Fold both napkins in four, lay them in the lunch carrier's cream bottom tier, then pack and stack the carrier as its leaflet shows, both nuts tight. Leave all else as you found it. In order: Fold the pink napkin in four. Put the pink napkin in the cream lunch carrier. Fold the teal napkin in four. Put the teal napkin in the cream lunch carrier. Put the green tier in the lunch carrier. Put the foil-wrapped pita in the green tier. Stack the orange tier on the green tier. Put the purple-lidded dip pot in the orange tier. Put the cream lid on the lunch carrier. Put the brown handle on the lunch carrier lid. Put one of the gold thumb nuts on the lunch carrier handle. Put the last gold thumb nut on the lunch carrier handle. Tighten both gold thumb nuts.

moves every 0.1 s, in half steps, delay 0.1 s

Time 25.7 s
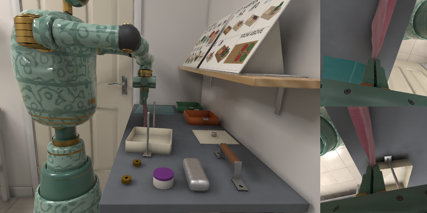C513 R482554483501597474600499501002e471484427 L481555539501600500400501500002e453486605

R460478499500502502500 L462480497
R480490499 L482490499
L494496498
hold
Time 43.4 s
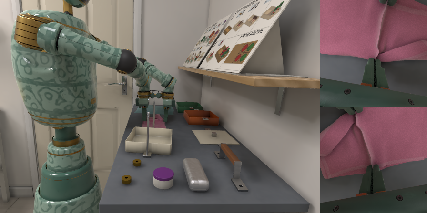C513 R484583512506600500495501400002e466504445 L512584511497600500505500600002e472509568

hold
R500500500
hold
hold
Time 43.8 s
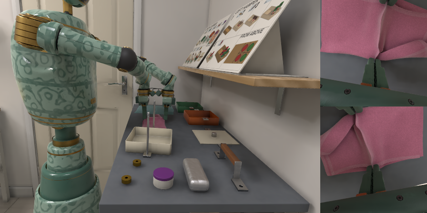C513 R483581512506600500495500400002e466503445 L512581511497600500505500600002e472508568

hold
R506502498500490500500
R512502497500480500500
R510502497500484500500
hold
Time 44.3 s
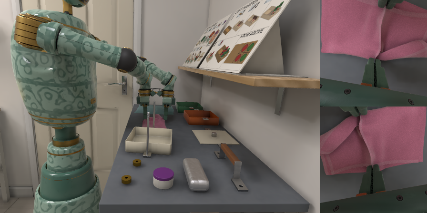C513 R485581512505600501504500400002e466503444 L512581511497600500505500600002e472508568

R500500500500498500500
hold
hold
R498506498501504490533
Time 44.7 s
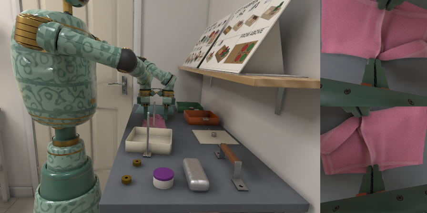C513 R485581512505600501505500400002e466504444 L512581511497600500505500600002e472508568

R496510498503508482500
R494512496502508476500
R496512496503508478500
R498508498501506486500
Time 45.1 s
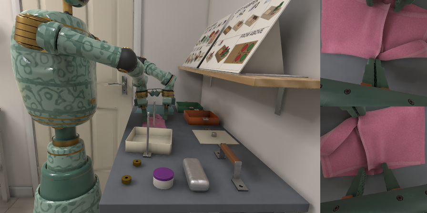C513 R485584511518598501501501400035e467503443 L512581511497600500505500600002e472508568

hold
hold
R498500500
hold
R498508500
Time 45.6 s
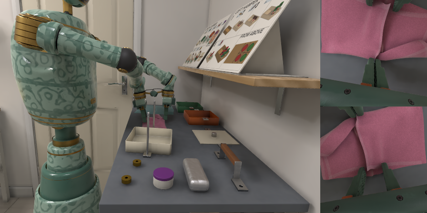C513 R485584511522597501499502400035e467503443 L512581511497600500505500600002e472508568

R498514500
R498514500
R500508500
R500508500
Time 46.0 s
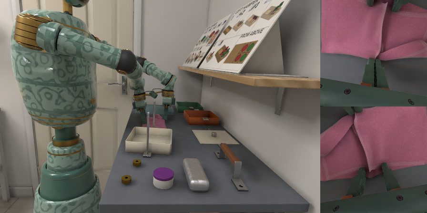C513 R484586511522597501499502400035e466505444 L512581511497600500505500600002e472508568

hold
R500506500500500500500
hold
hold
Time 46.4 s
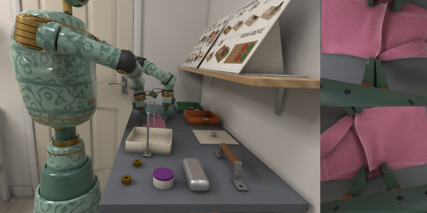C513 R484587511522597501499501400035e466505444 L511581511497600500505500600002e472508568

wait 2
R500504500500500500497
hold
R500506500500500500497
hold
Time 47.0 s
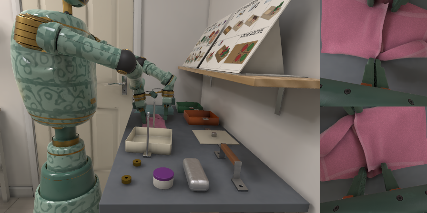C513 R484587511522597500499500400033e466505444 L511581510497600500505500600002e472508568

R500504502500500500497
hold
R500506500502500500497
hold
